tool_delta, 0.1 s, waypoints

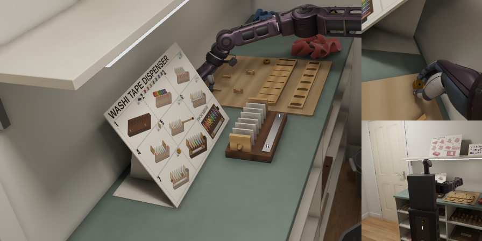R -21 764 1368, -1 100 0, -96 -1 -27, 21, tips 12 23 105, 20 57 106, 6 56 106, -9 33 55, -18 33 50. Base. Camera 785, -7 53 85, 99 14 0

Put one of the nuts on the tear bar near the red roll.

R500500498501500501484t502517495i499493498m499492497r500500498l500500498 B501500500
